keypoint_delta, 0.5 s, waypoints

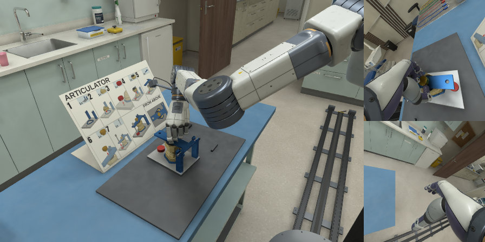R 387 93 1134, 0 100 0, -38 0 92, 96, tips 15 -12 123, 21 106 124, 4 106 125, -13 107 122, -28 104 102. L -31 530 708, 0 100 0, 16 0 99, 14, tips 17 -26 107, 18 -67 108, 6 -43 74, -10 -40 66, -22 -39 60. Base. Camera 630, 0 54 84, 100 0 0

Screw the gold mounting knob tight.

R501500500 L499500497507500482489500520t500489495i502512494m500500497r500500497l501500497 B500500500
